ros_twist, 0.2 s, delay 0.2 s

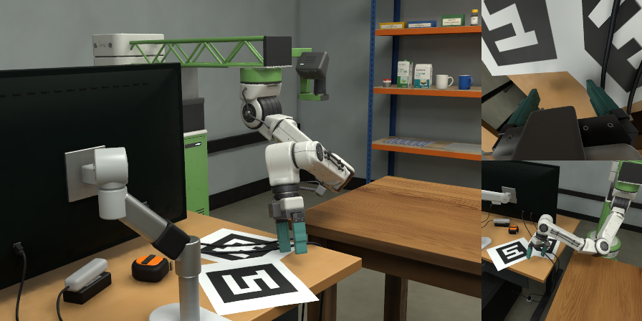R 753 -420 770, 26 -16 -95, -80 51 -31, 94. Camera 1476 -1463 1250, -63 75 -20, 76 64 -2

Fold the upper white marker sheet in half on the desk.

twist: {linear: {x: 0.000, y: -0.115, z: 0.047}, angular: {x: 0.00, y: 0.00, z: 0.00}}
gripper: {position: 0.094}
